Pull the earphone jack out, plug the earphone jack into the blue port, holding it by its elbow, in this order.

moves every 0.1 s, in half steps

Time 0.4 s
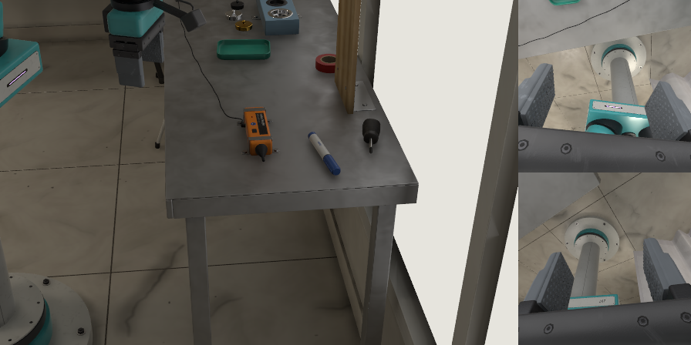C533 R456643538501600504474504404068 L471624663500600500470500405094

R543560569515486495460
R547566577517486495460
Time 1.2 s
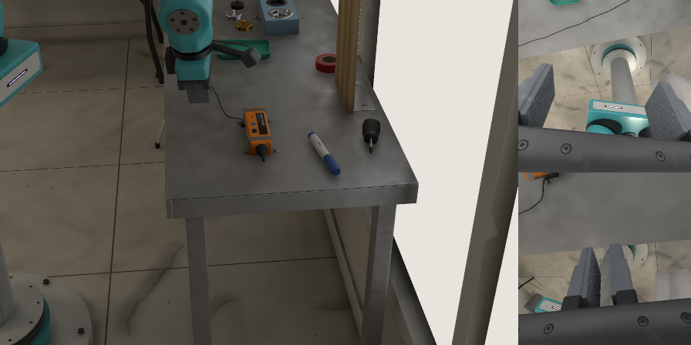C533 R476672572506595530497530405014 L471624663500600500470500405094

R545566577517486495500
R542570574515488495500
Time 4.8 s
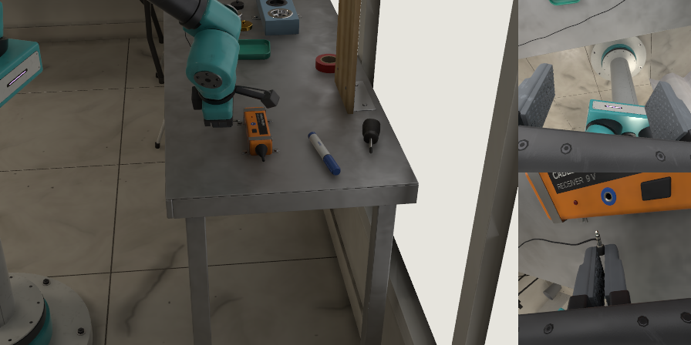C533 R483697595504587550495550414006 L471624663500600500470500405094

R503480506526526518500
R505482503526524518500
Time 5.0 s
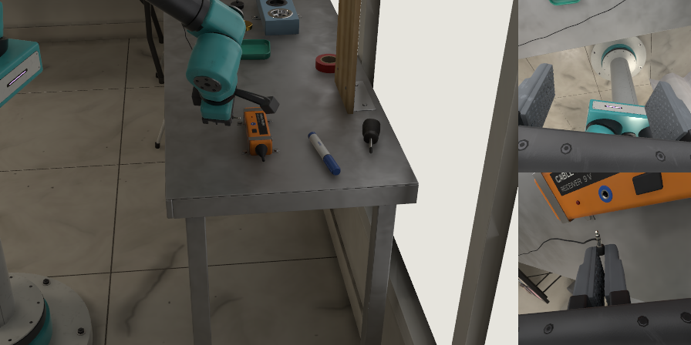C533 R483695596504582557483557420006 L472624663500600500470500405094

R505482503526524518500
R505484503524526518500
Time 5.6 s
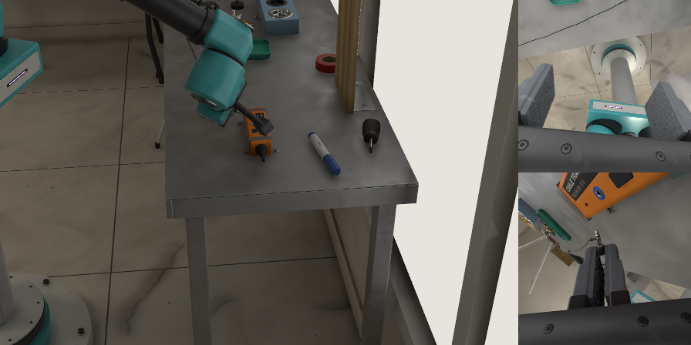C533 R486690597509565576450569447006 L472624663500600500470500405094

R510488498523526516500
R510488498525524516500
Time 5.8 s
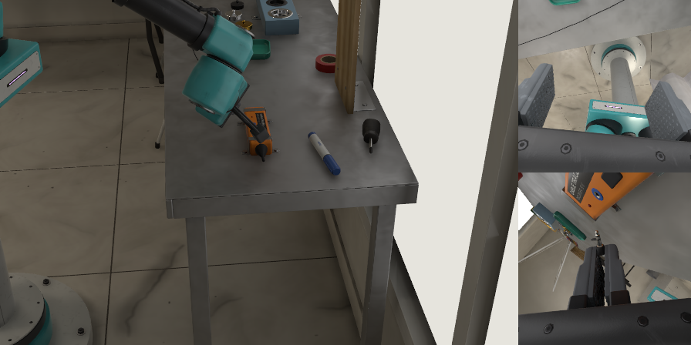C533 R487688596513558580441570459006 L472624663500600500470500405094

R512492498526524518500
R512494498524526518500
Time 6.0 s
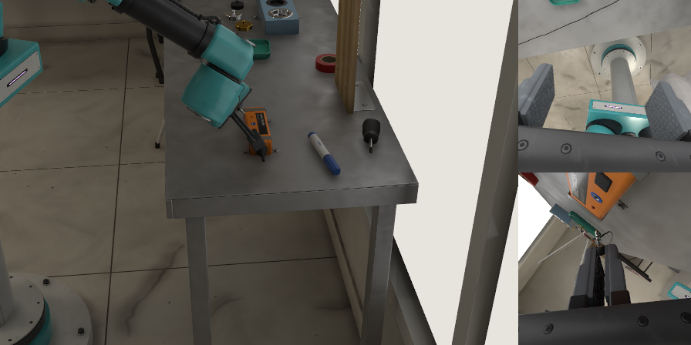C533 R488688596517552584433568471006 L472624663500600500470500405094

R511492496523526516500
R511492496525526516500
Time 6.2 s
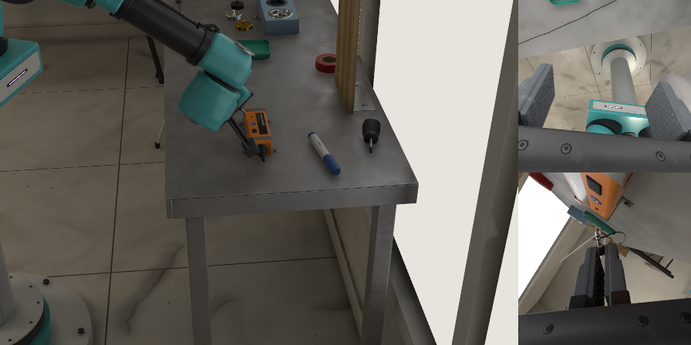C533 R490687596522545586427566484006 L472624663500600500470500405094

R512494498526524518500
R513496495524524518500
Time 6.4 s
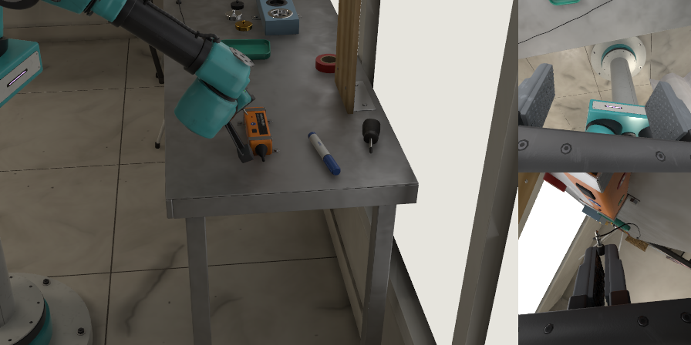C533 R491686596527539588421562497006 L472624663500600500470500405094

R513496494523526516500
R513496494525526516500
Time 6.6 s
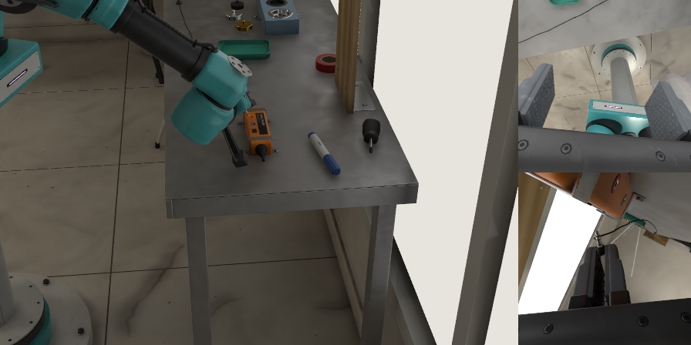C533 R492686595534533588418556511006 L472624663500600500470500405094

R513496494526526518500
R513498494524524518500
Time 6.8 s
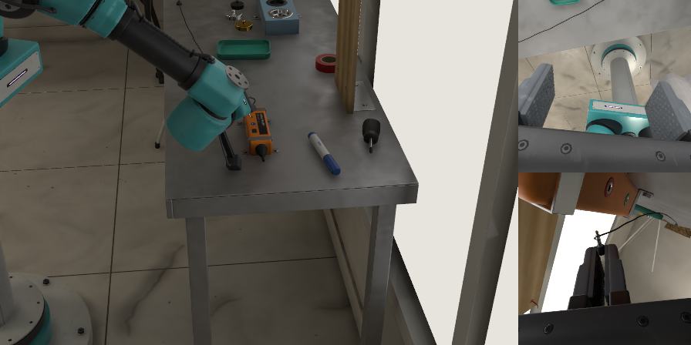C533 R494685594541527587416549524006 L472624663500600500470500405094

R511498494523524516500
R511500494523526516500
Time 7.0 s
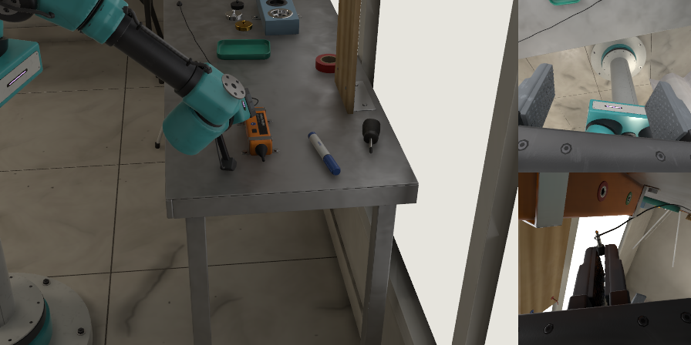C533 R495685594547523585416541536006 L472624663500600500470500405094

R511500492525526516500
R511500492525526516500
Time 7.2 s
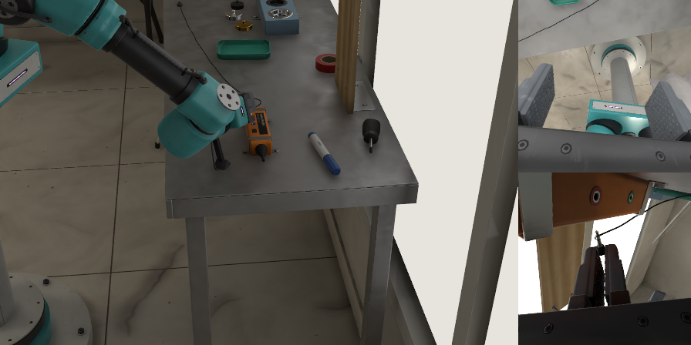C533 R496686593554518582418531547006 L472624663500600500470500405094

R511502494524526518500
R511502494524524518500
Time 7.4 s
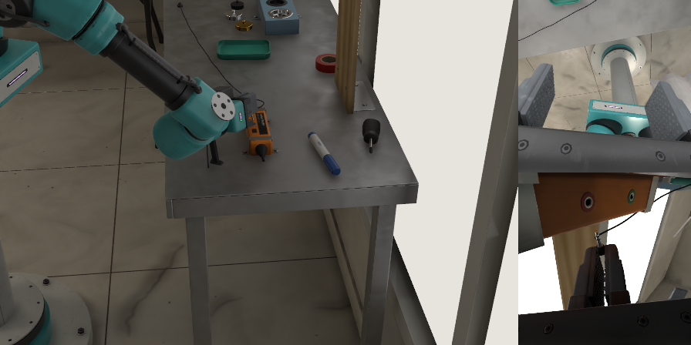C533 R498686593561515578421521558006 L472624663500600500470500405094

R509502492524524518500
R509502492523526516500
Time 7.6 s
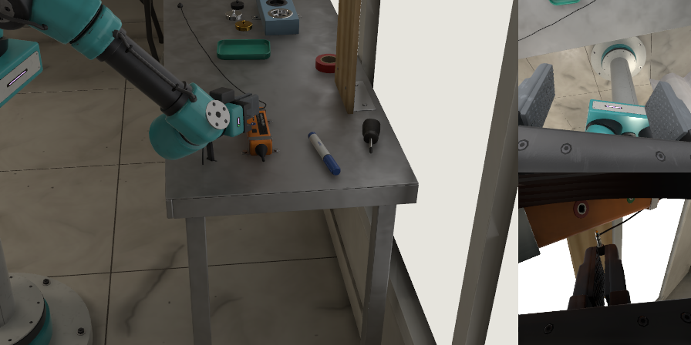C533 R498686592567512573426510566006 L472624663500600500470500405094

R507502493523524514500
R503502495514514510500
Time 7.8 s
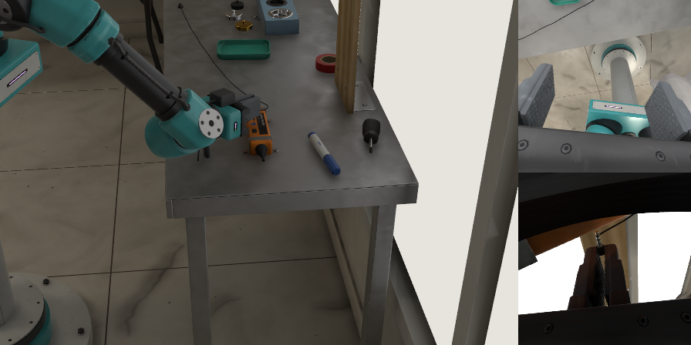C533 R499686591572510568431501573006 L472624663500600500470500405094

R502500498505504503500
R500500500
hold
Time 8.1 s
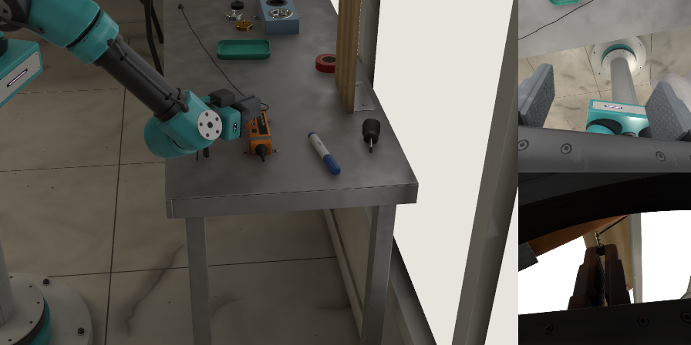C533 R499686591573510568432500573006 L472624663500600500470500405094

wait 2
R500502502
R499506504
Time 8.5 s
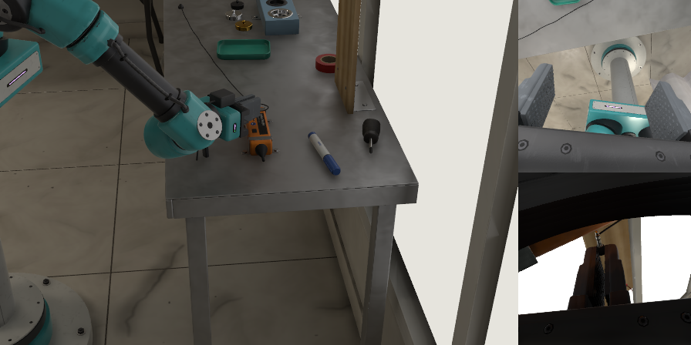C533 R499686591573510568432500573006 L472624663500600500470500405094

R497508505
R496510503
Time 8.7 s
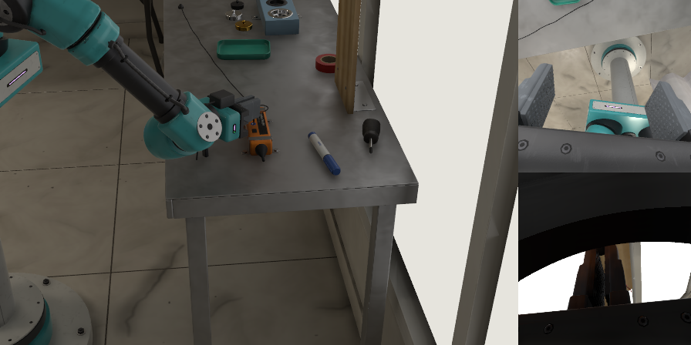C533 R499687592573510568432500573006 L472624663500600500470500405094

R498512500
R500512498
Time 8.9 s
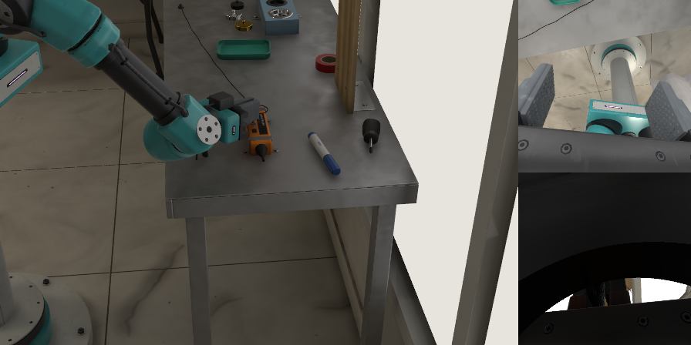C533 R499688591573510568432501573006 L472624662500600500470500405094

R500514500
R500516500
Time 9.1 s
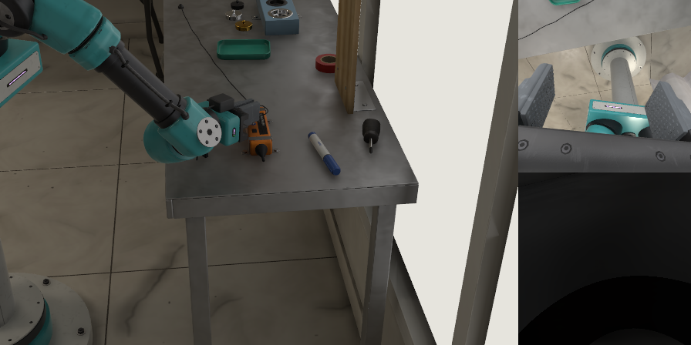C533 R499689591573510568432500573006 L471624663500600500470500405094

R498516500
R498518500
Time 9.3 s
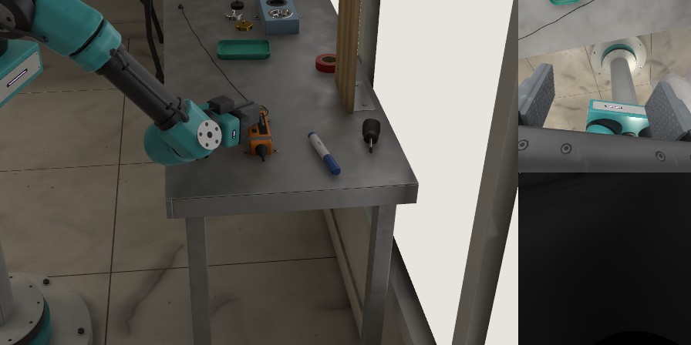C533 R499690591573509568432500573006 L471624663500600500470500405094

R500518500
R500518500
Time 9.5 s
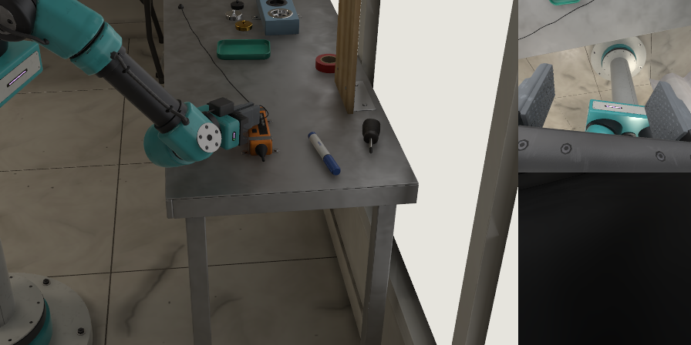C533 R499691591573509568432500573006 L472624663500600500470500405094

R498508500
R498504500
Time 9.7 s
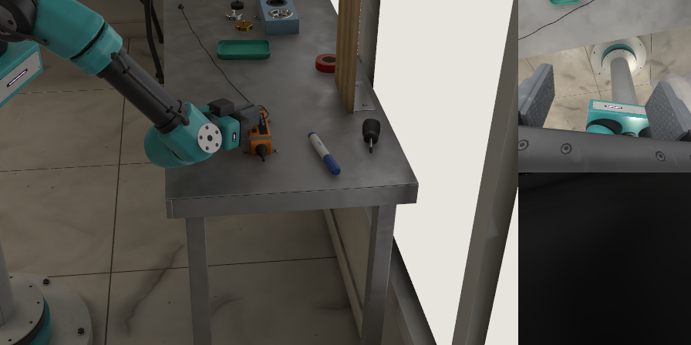C533 R499691591573509568432500573006 L472624663500600500470500405094

R498500500
R498498500
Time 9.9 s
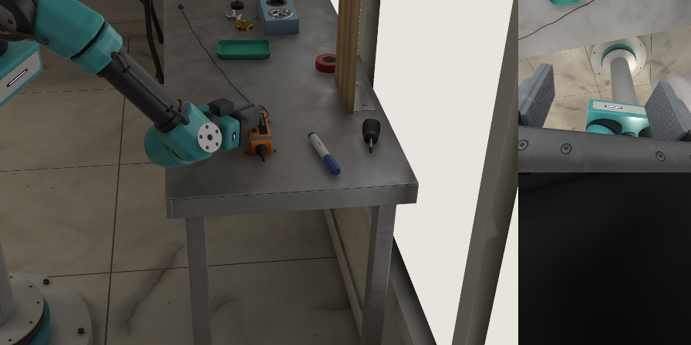C533 R499691591573510568432500573006 L472624663500600500470500405094

hold
hold
R500500500500500500500
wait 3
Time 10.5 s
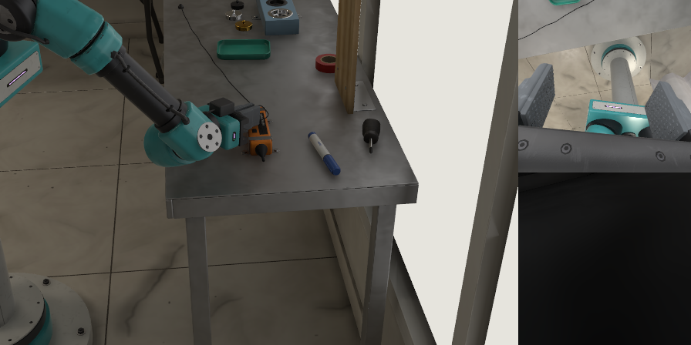C533 R499691591573510568432500573006 L472624663500600500470500405094

R500500500500500500513
hold
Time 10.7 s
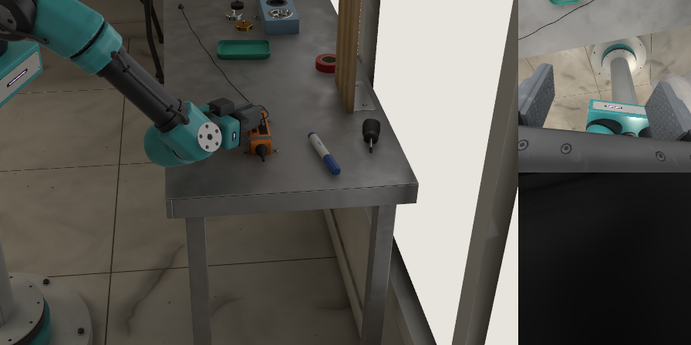C533 R499691591573510568432500573016 L472624663500600500470500405094

hold
hold
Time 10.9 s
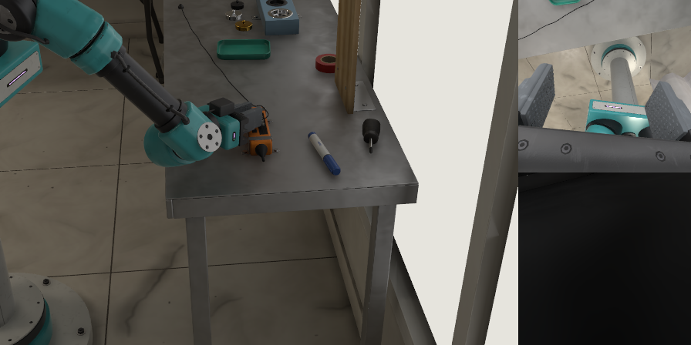C533 R499691592573510568432500573019 L472624663500600500470500405094

R495496497500500500538
R483486485
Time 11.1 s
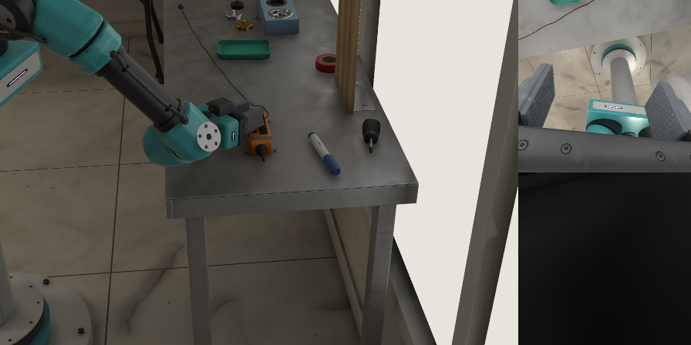C533 R498690591573510568432500573032 L472624663500600500470500405094

R471472473
R463456466
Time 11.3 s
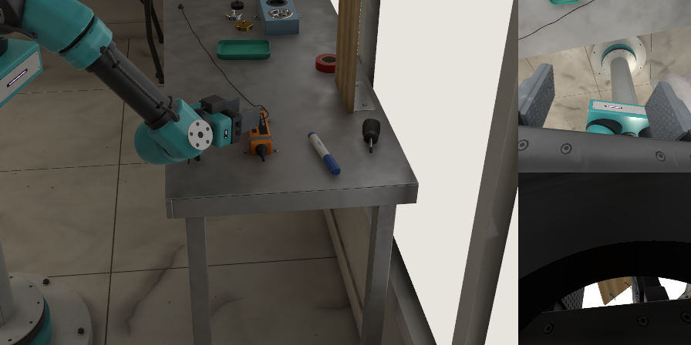C533 R494687587573510567432500573050 L472624662500600500470500405094

R461442467
R463436466
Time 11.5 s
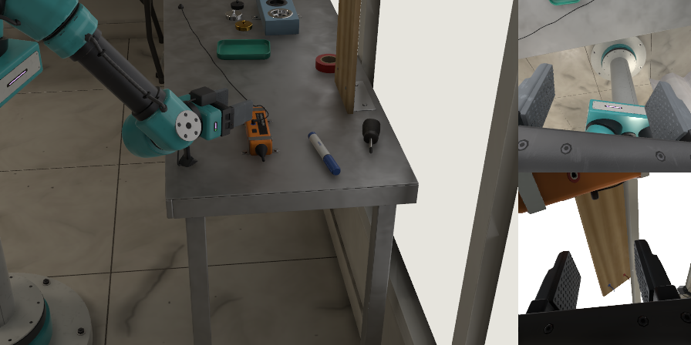C533 R490680584573510568432500573057 L472624663500600500470500405094

R466438470
R473450476
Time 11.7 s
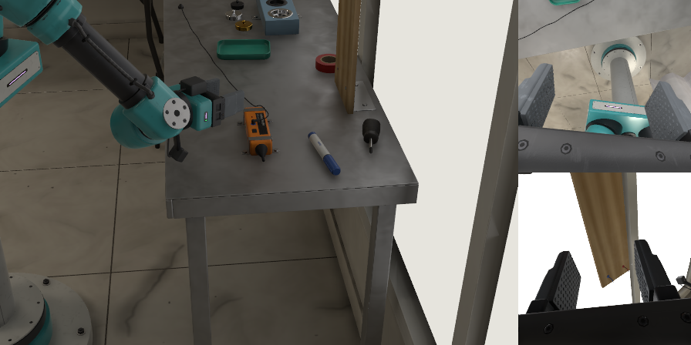C533 R487673580573510567432500573057 L472624663500600500470500405094

R483466483
R492484491
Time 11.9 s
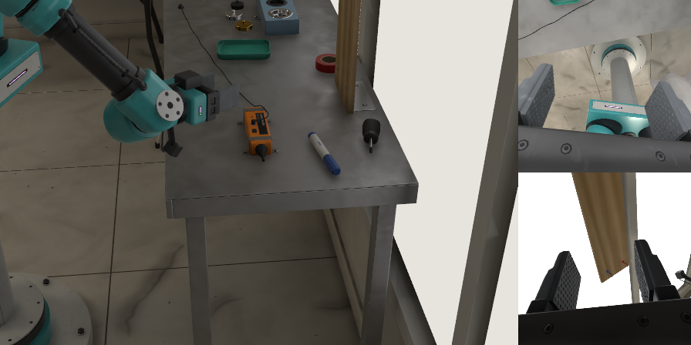C533 R485670579573510568432500573057 L471624663500600500470500405094

hold
hold
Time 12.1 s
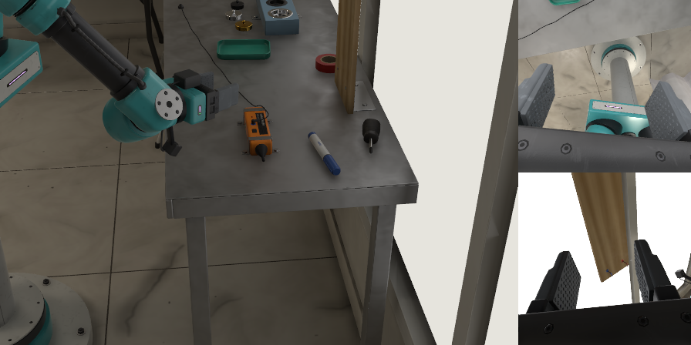C533 R485670579573510568432500573057 L471624663500600500470500405094

hold
hold
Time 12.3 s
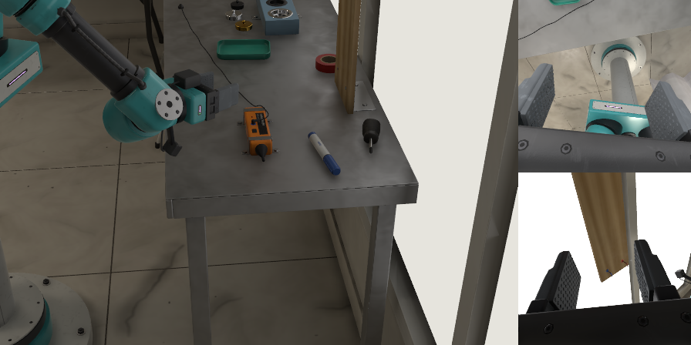C533 R485670579573510568432500573057 L472624663500600500470500405094

hold
hold
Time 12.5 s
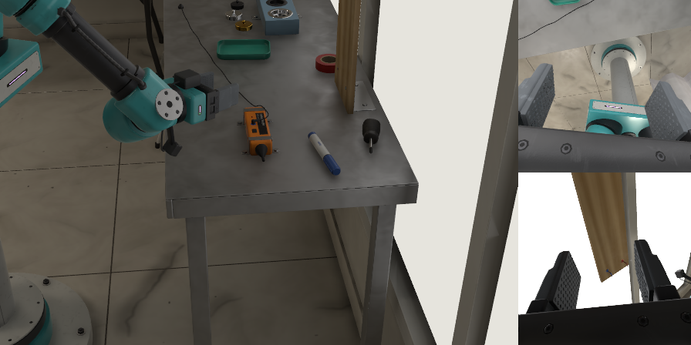C533 R485670579573510568432500573057 L472624663500600500470500405094

hold
hold
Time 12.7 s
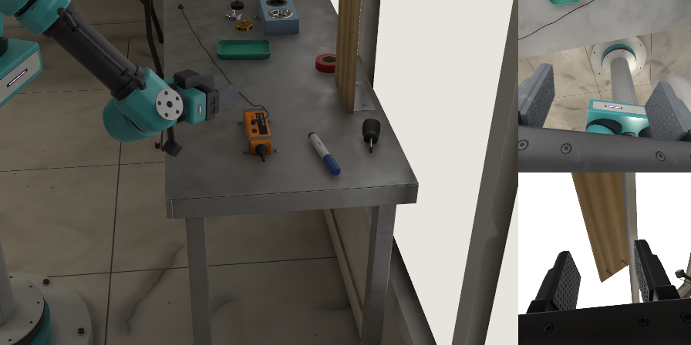C533 R485670579573510568432500573057 L472624663500600500470500405094

done
